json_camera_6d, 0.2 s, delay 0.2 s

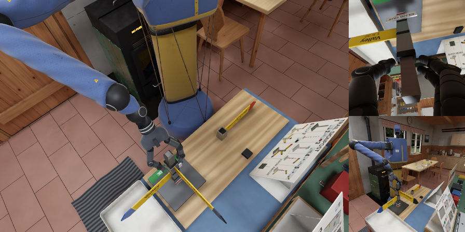R -16 188 890, 45 77 45, 84 -53 7, 57, tips 0 -41 177, 15 39 178, -15 39 178. Base. Camera 1922, -10 -52 -85
{"arm": {"position": [-0.016, 0.188, 0.890], "rotation": [-0.293, -0.353, 0.888, 0.843, -0.533, 0.066], "gripper": 0.057, "thumb": [0.000, -0.041, 0.177], "index": [0.015, 0.039, 0.178], "middle": [-0.015, 0.039, 0.178]}, "base": [0.000, 0.000, 0.000]}

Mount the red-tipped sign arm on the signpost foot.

{"arm": {"position": [-0.020, 0.183, 0.890], "rotation": [-0.293, -0.353, 0.888, 0.843, -0.534, 0.066], "gripper": 0.057, "thumb": [0.000, -0.041, 0.177], "index": [0.015, 0.040, 0.178], "middle": [-0.015, 0.040, 0.178]}, "base": [0.000, 0.000, 0.000]}
